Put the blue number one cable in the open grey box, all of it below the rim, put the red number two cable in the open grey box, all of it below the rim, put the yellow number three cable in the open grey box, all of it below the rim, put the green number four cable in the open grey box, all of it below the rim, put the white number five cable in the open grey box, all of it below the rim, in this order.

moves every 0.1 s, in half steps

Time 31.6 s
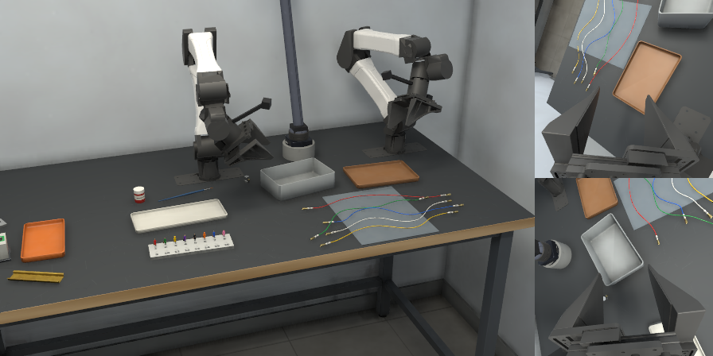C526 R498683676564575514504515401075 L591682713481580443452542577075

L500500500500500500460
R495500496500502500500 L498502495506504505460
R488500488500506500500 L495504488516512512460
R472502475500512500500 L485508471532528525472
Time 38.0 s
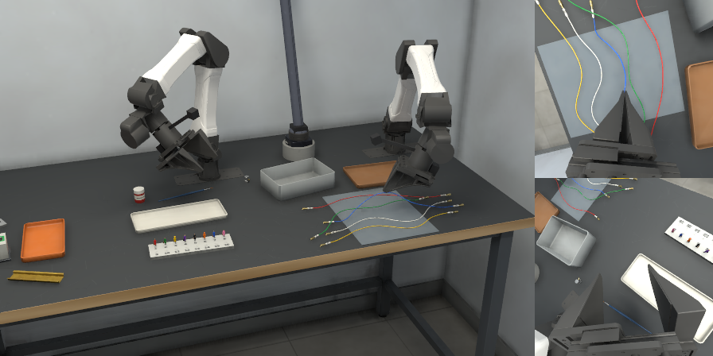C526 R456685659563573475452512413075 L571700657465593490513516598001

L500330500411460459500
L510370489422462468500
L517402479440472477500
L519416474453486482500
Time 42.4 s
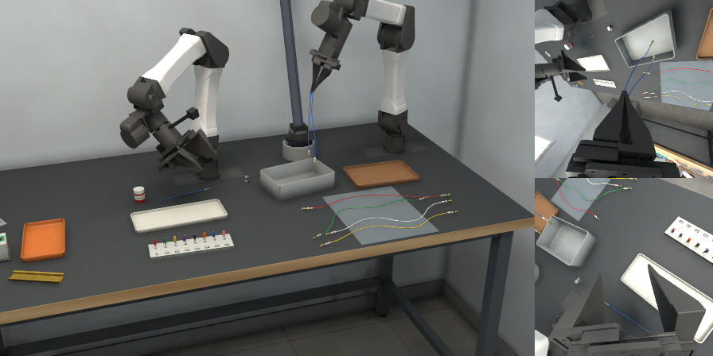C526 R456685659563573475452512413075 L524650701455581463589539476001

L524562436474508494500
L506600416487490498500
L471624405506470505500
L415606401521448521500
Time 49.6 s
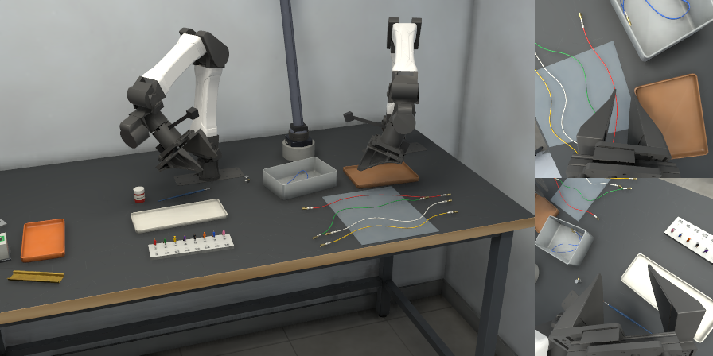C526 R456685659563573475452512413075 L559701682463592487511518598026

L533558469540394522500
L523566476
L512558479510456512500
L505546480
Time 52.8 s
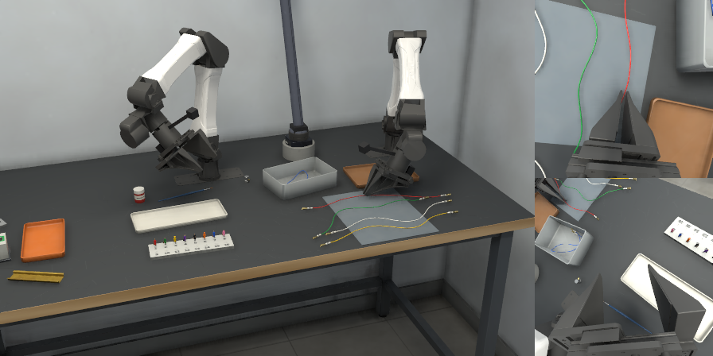C526 R456685659563573475452512413075 L562717676457589484472504596007

L499536506502500492497
hold
hold
L501536507
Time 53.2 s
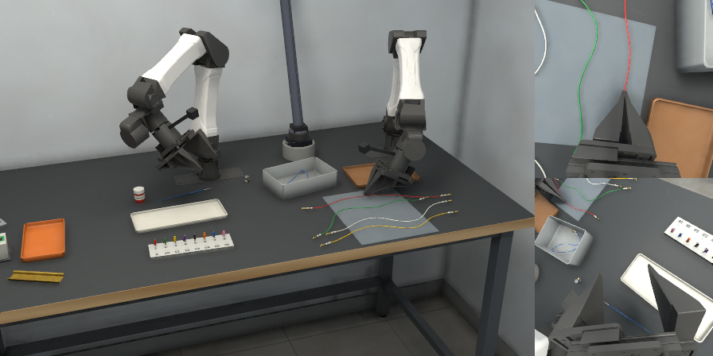C526 R456685659563573475452512413075 L561717676457589484472504596001

hold
hold
hold
L500518504
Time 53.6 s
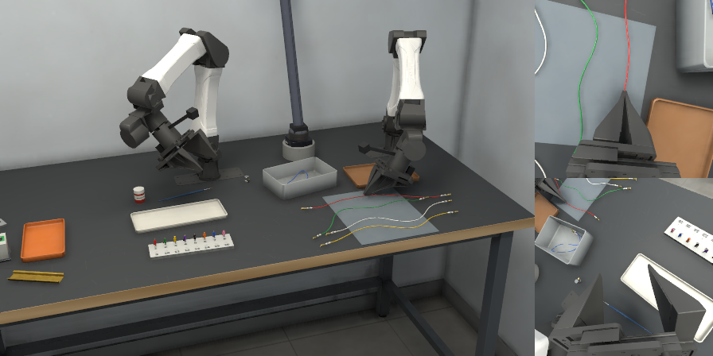C526 R456685659563573475452512413075 L562717676457589484472504596001

L499496502
L499458497501502489500
L498414495495502487500
L501366498478506476500
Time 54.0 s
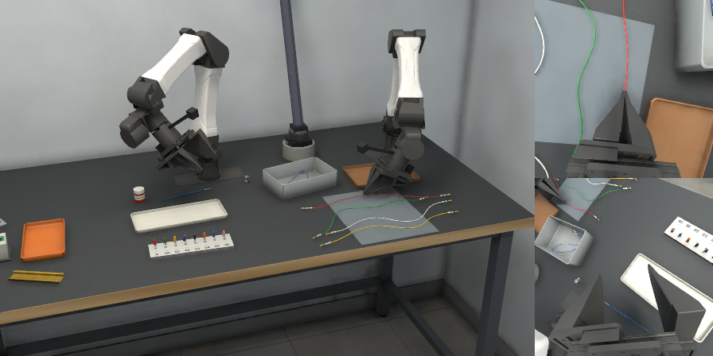C526 R456685659563573475452512413075 L561715676459590485473504596001

L503322499456510467500
L506308505442510463500
L508322515442512460500
L513354520448512461500
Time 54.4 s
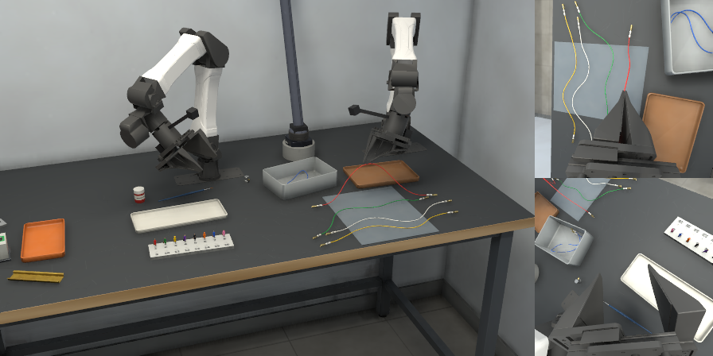C526 R456685659563573475452512413075 L560689675468587463479531593001

L517384520458514464500
L517400515463520466500
L514400512464526469500
L511394510464534469500
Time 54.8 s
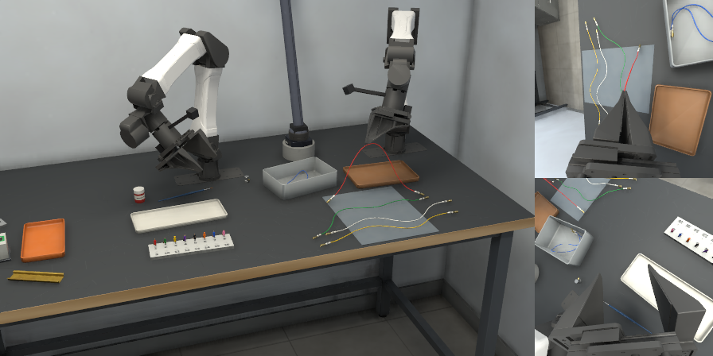C526 R456685659563573475452512413075 L562676676476584451490548587001

L505386509462542468500
L489372517457558461500
L468360529452578452500
L440370551452600443500
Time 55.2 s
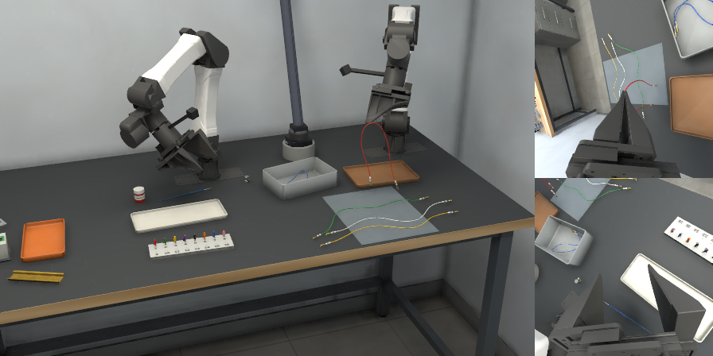C526 R456685659563573475452512413075 L560660676475577441515563576001

L411390572456620436500
L390434593464632429500
L377484605474638425500
L379520606481634424500
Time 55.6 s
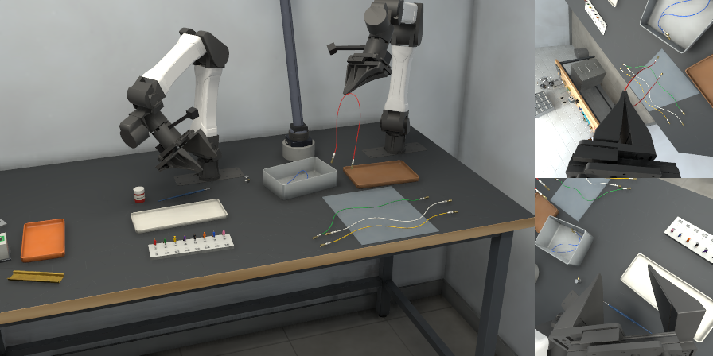C526 R456685659563573475452512413075 L543645686461571442562567540001

L390534602483626429500
L409528591483610438500
L426520575483594449500
L447512559484576461500
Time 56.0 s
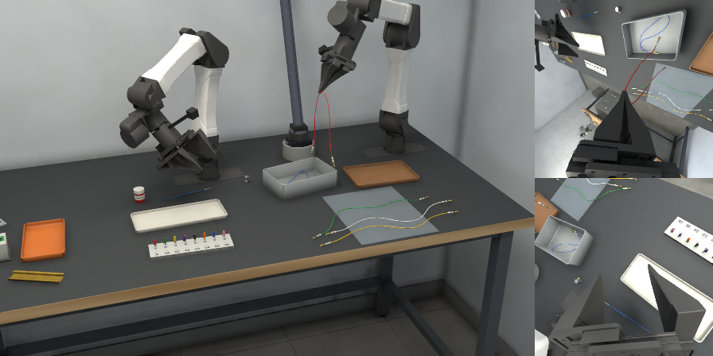C526 R456685659563573475452512413075 L528648698454578458587550499000

L463510544486558469500
L480510528491540478500
hold
hold
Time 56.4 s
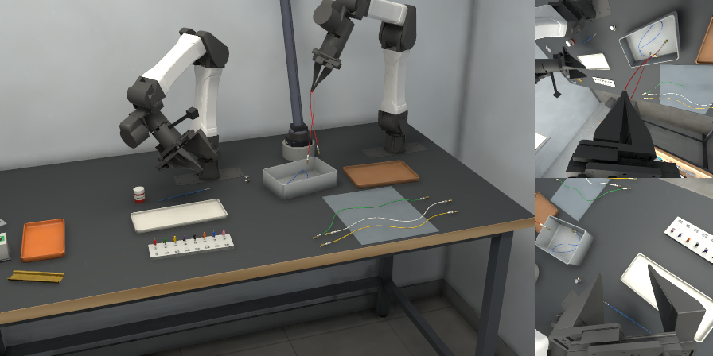C526 R456685659563573475452512413075 L524649702454581463589542480000

hold
hold
L500500500
hold
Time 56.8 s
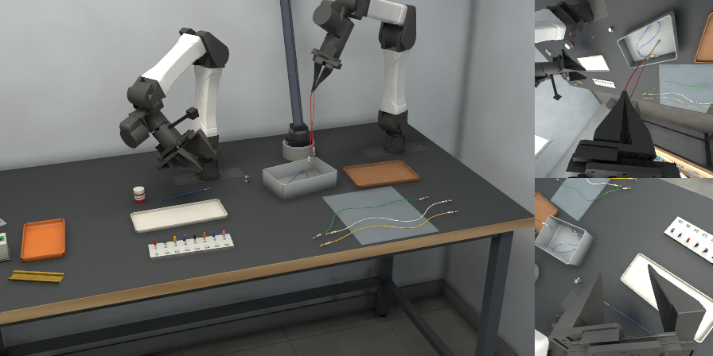C526 R456685659563573475452512413075 L524649702454581464589540479000

hold
hold
hold
hold
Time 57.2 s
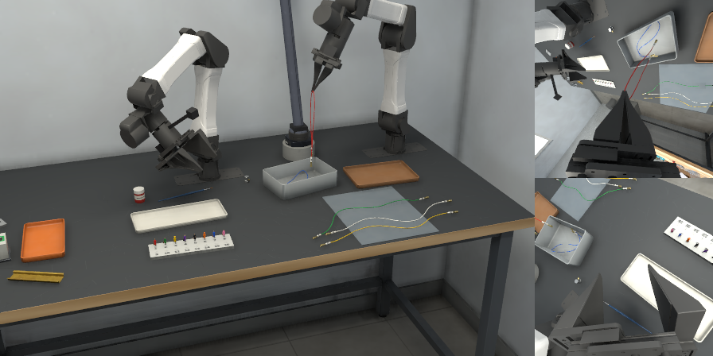C526 R456685659563573475452512413075 L524649702454581464589540478000

hold
hold
hold
hold
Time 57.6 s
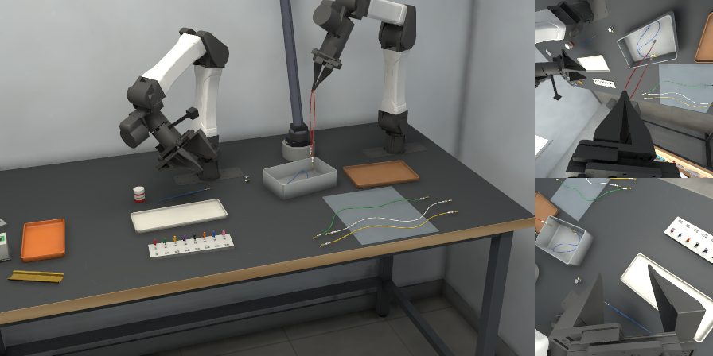C526 R456685659563574475452512413075 L524649703454581464589540478000

hold
hold
hold
hold
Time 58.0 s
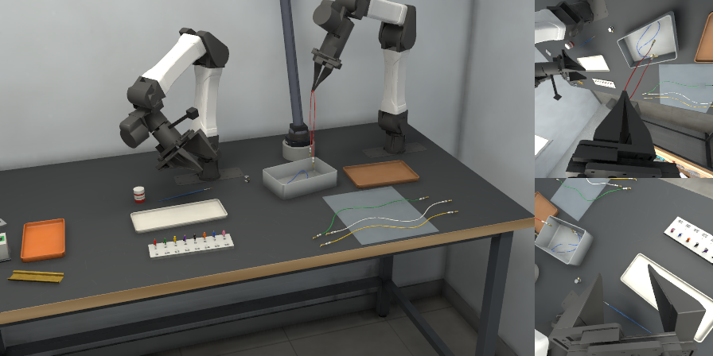C526 R456685659563574475452512413075 L524649703454581464589540478000

hold
hold
hold
L520532468483508494500
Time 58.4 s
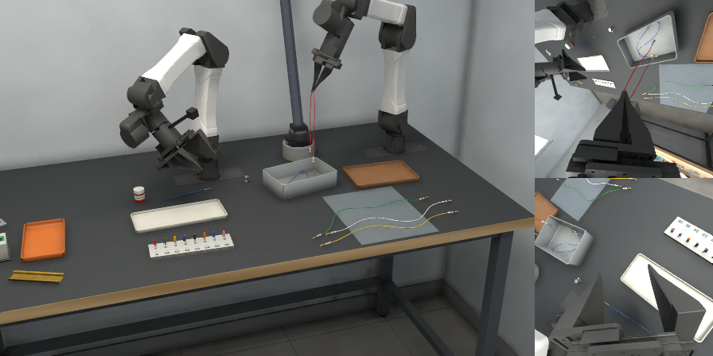C526 R456685659563574475452512413075 L524649703454581464589540478000

L534566439473510491500
L515602418484494497500
L480622408503470504500
L418602400519448520500
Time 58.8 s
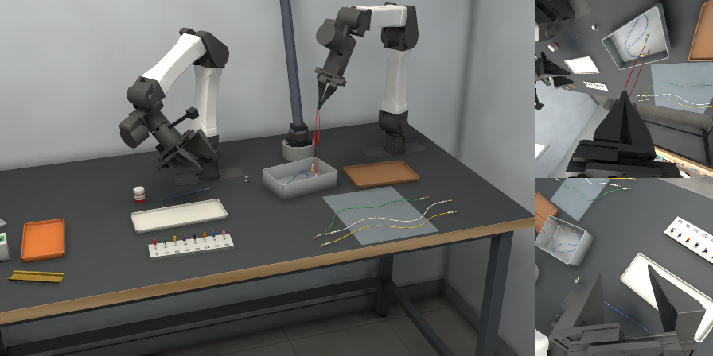C526 R456685659563574475452512413075 L528663696460583462591535480000

L360578396530430535500
L328576387538422541500
L319570383539420543500
L312546375527426553500
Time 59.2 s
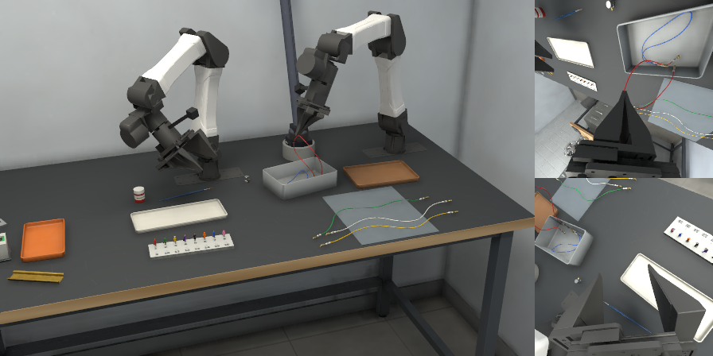C526 R456685659563574475452512413075 L510676683461585464588545512000

L315528367515432561500
L335530377507448555500
L360540396499468539500
L404546442487510509500
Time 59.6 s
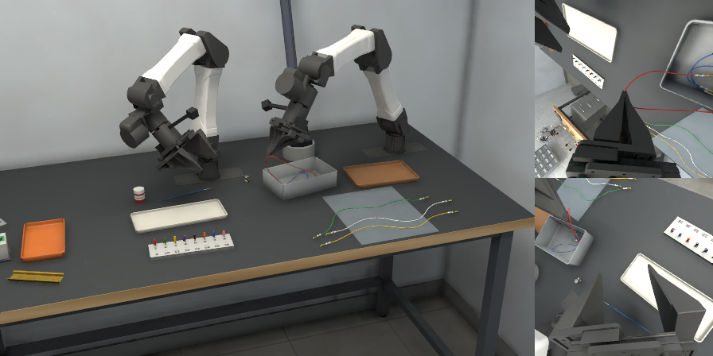C526 R456685659563574475452512413075 L491682669454579459573559533000

L451546491471554477500
L494538539459594447500
L527528571449628426500
L545524585446646416500
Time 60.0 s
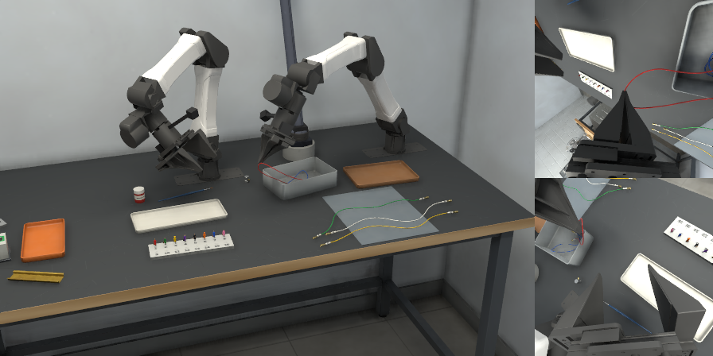C526 R456685659563574475452512413075 L487686671453579461586551501000

L552524585446654411500
L553526582445658413500
L548524575443658416500
L535514564435656428500
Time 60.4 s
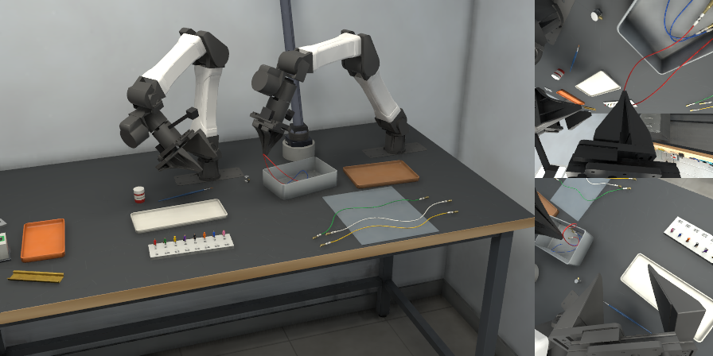C526 R456685659563574475452512413075 L491686682458585469578516440000

L521504557426656442500
L518494558424656451500
L527486562420656459500
L534476554417658466500
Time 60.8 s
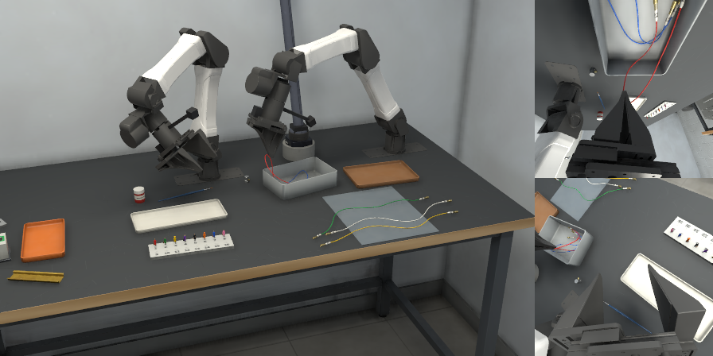C526 R456685659563574475452512413075 L495691693461589474526483405000

L542484545417658470500
L576526544435666464500
L612574548459672451500
L631606546483672445500
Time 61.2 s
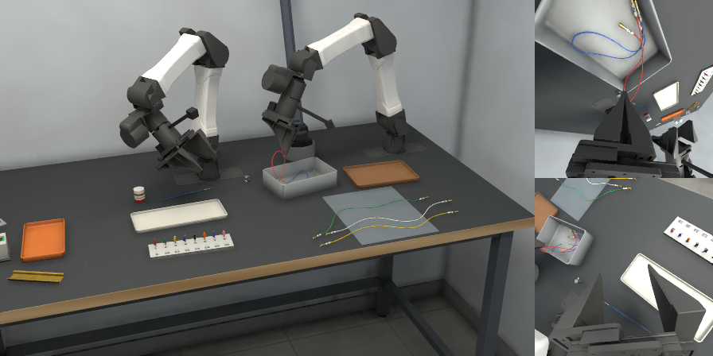C526 R456685659563574475452512413075 L507695701460589479461462416000

L635622544502662445500
L630618530525624454500
L617606520537582465500
L585578508532548476500
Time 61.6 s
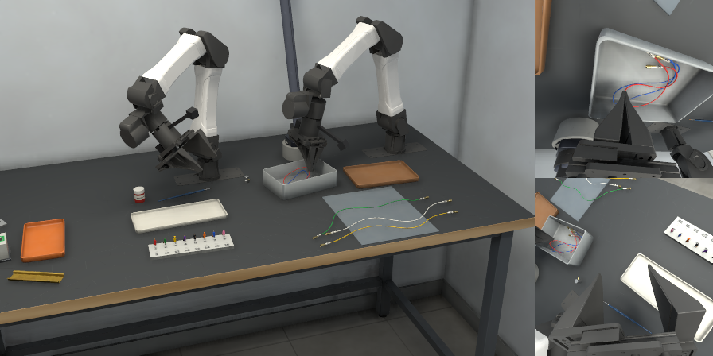C526 R456685659563574475452512413075 L524710703476597502419481445000

L556560499521526484500
L536550500514514489500
hold
hold
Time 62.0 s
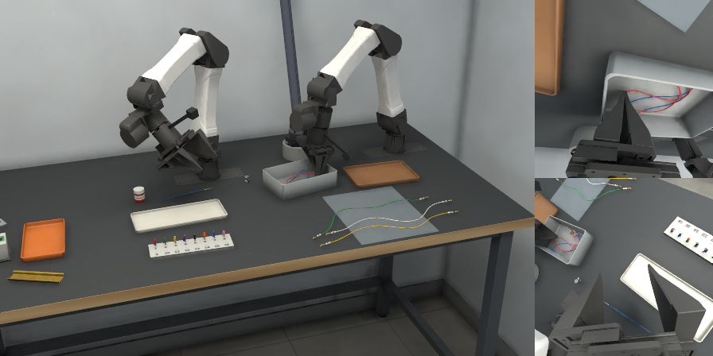C526 R456685659563574475452512413075 L529715702481598508414488450000

hold
hold
hold
hold
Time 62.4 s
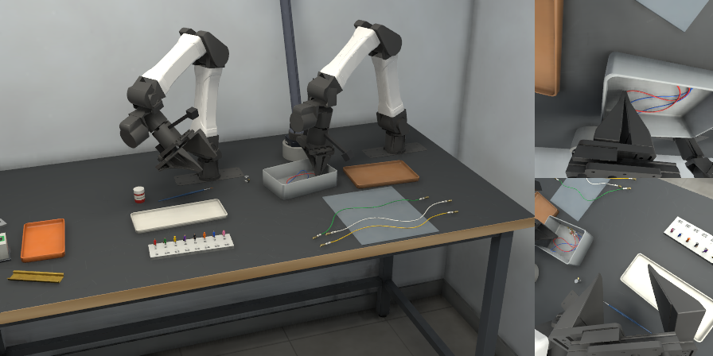C526 R456685659563574475452512413075 L529715702481598509414487451000

hold
hold
hold
hold
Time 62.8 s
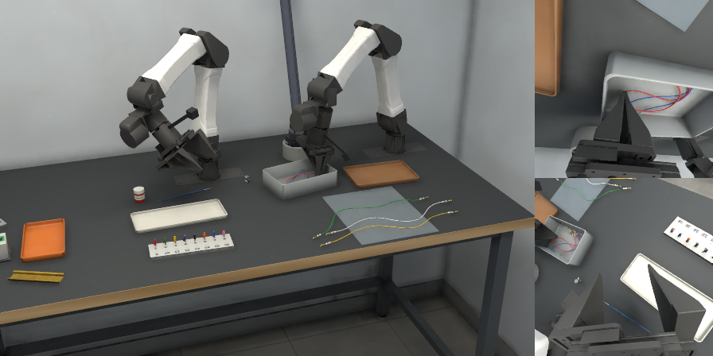C526 R456685659563574475452512413075 L529715702481598509414487451000

hold
hold
hold
hold
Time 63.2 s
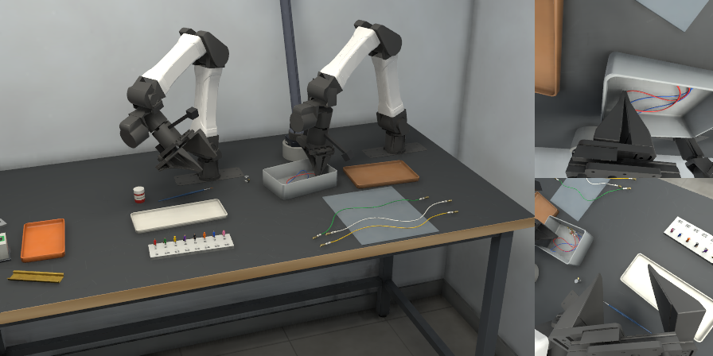C526 R456685659563574475452512413075 L529715702481598509414487451000

hold
hold
hold
hold
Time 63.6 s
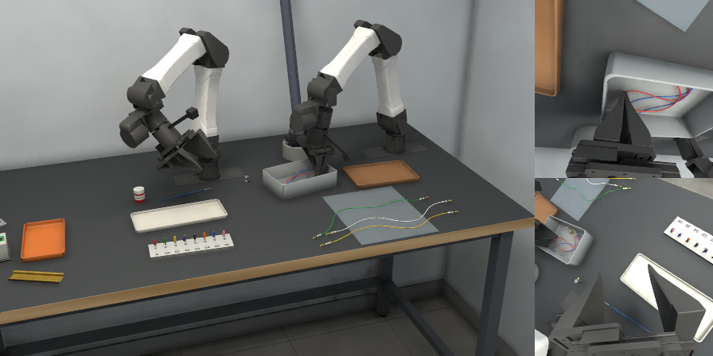C526 R456685659563574475452512413075 L529715702481598509414487451000

L509514504504502497518
L509510504505498498500
L509494504505482503500
L512468503507458508500
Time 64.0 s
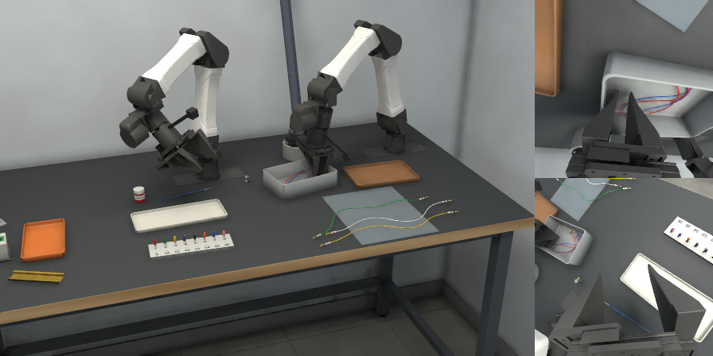C526 R456685659563574475452512413075 L529715702481598509414487450018

L513428502512418517500
L513386500517380528500
L515356492524348538500
L516346481532326544513
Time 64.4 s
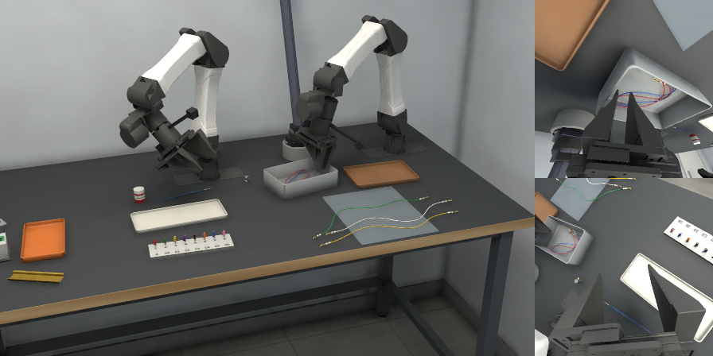C526 R456685659563574475452512413075 L531705701470595502442484420018

L519362465543314543500
L530396452555308538500
L539436439568308533500
L548466425575310528500
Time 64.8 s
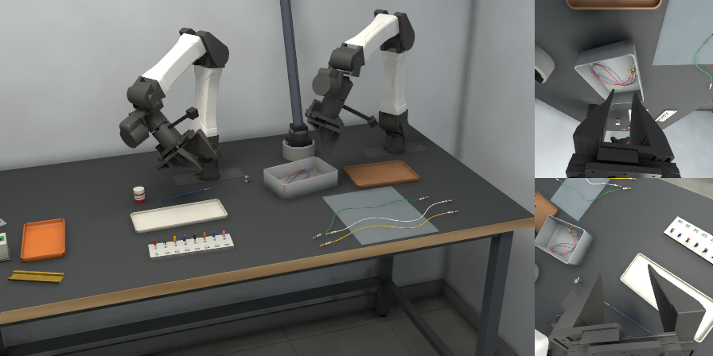C526 R456685659563574475452512413075 L535690692456589487517494402031

L548490415583312527500
L549508404587314527500
L549518399589316528500
L548516397588316530500
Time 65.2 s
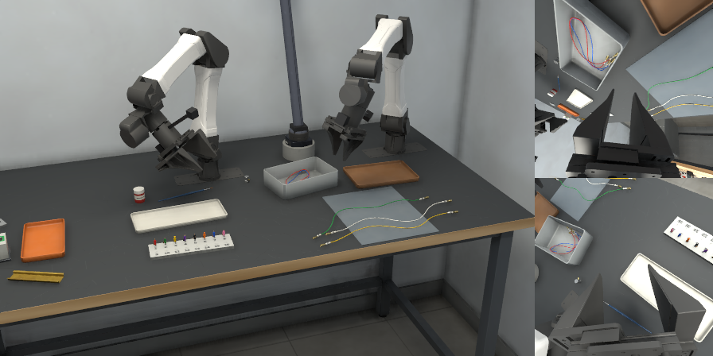C526 R456685659563574475452512413075 L544691678458589482579526444031

L548510392586316533500
L546508387585316535500
L548508383585316540500
L548510379586318542500
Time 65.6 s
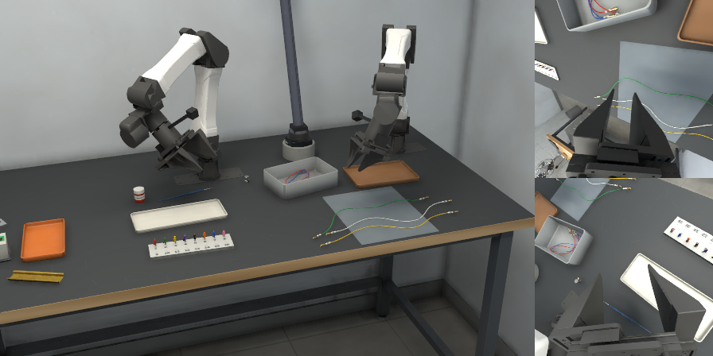C526 R456685659563574475452512413075 L552693663461590479587543522031

L550512375585318544500
L553512370586318547500
L554514366588318548500
L555516364585322548500
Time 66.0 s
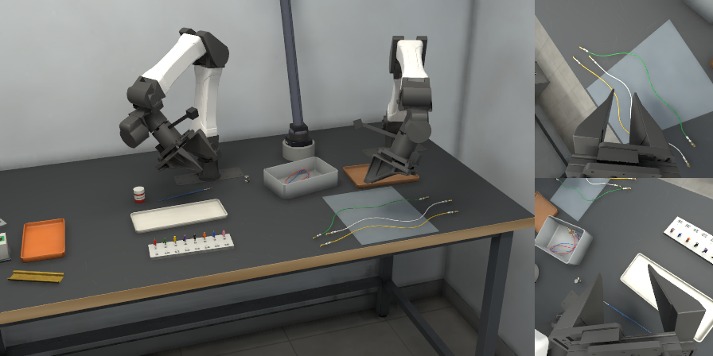C526 R456685659563574475452512413075 L560695646460589479538537585031

L549532377578338545500
L543552399567362541500
L531572433551398532500
L518586458
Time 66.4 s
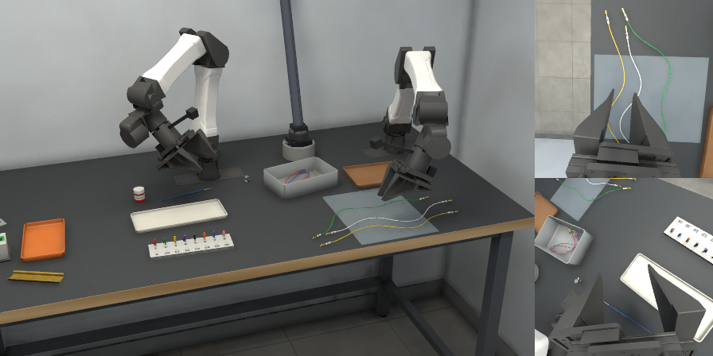C526 R456685659563574475452512413075 L566699634459589479480513597031

L508580475519458516500
L503572488
hold
L503534490
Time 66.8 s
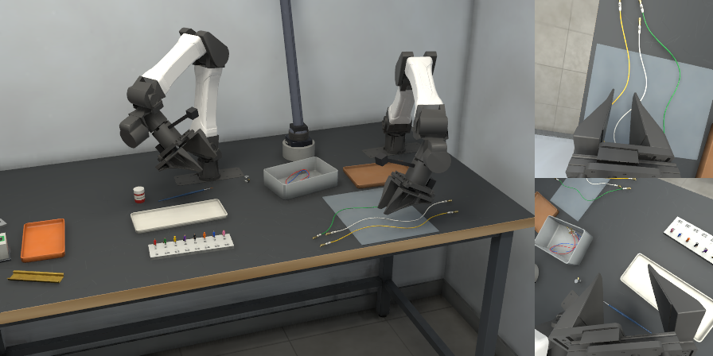C526 R456685659563574475452512413075 L567707633458589480468507595031

hold
hold
L503534499
L503550504505498504500
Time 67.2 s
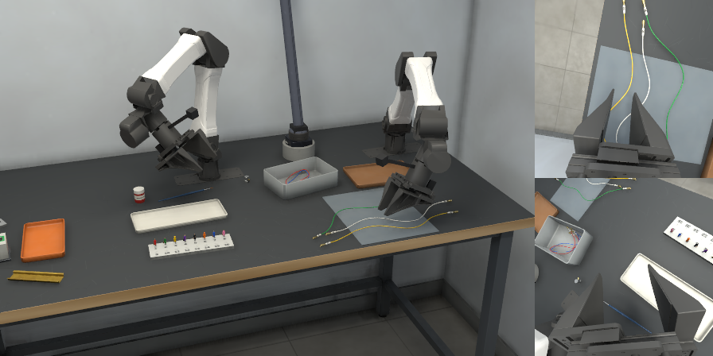C526 R456685659563574475452512413075 L567707631458588477467509594031

L504566506
L504578506
L505580504
L504574502
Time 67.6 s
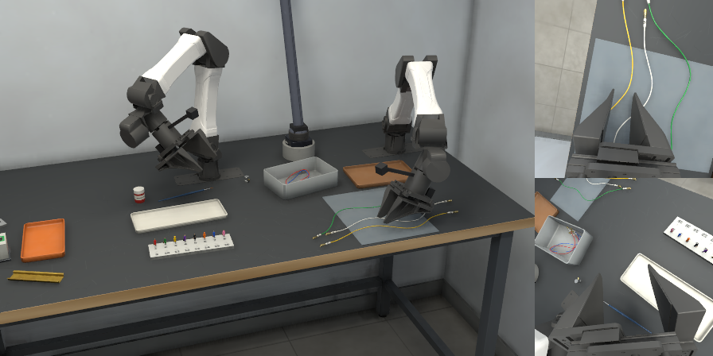C526 R456685659563574475452512413075 L567714632458588479467507594031

L502566501
L503556499
L503546499
hold
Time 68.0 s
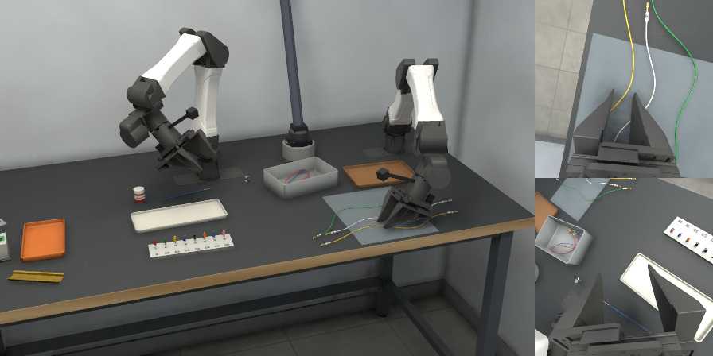C526 R456685659563574475452512413075 L567717633455587479467506594031

hold
L504544497502498496497
L505544498
L506544496502498496497
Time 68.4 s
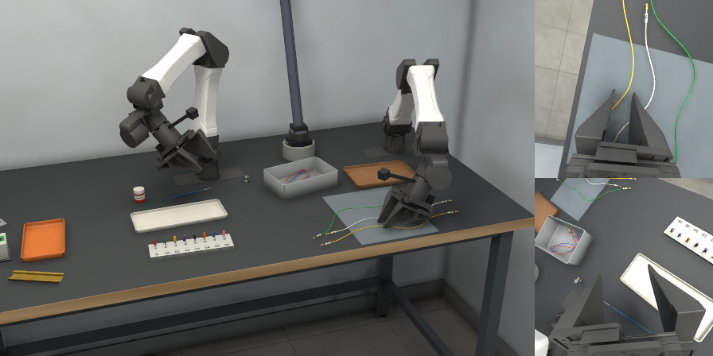C526 R456685659563574475452512413075 L566717633454586479467506594026

hold
L506544496501498494497
hold
L506544496501498494497
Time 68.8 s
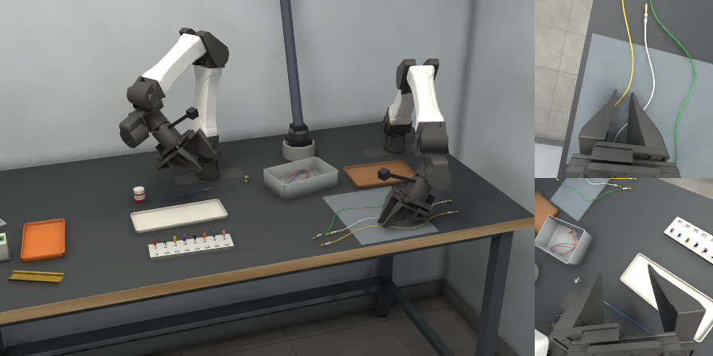C526 R456685659563574475452512413075 L566717633454586479467505594020

hold
L507544495501498494497
hold
L508542493501498494497
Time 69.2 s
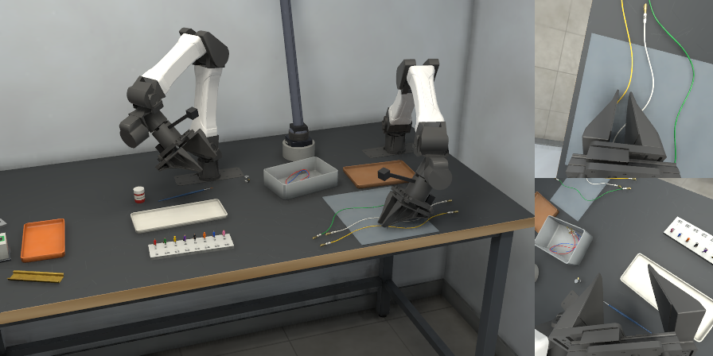C526 R456685659563574475452512413075 L566717633454586480468505594015

hold
L508542493501496494497
hold
L507544495501496494497
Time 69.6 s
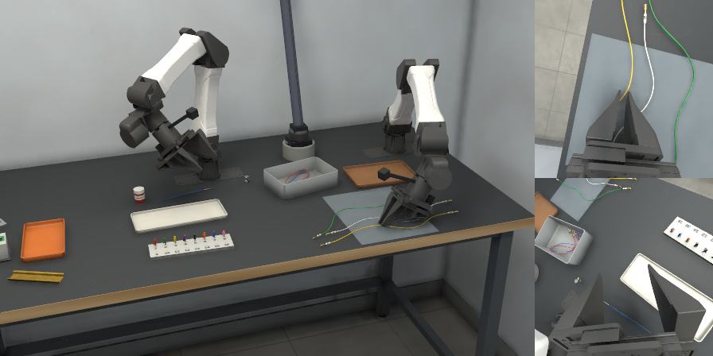C526 R456685659563574475452512413075 L566717633454586479468506594008

hold
L506544496501498494497
hold
L508544497
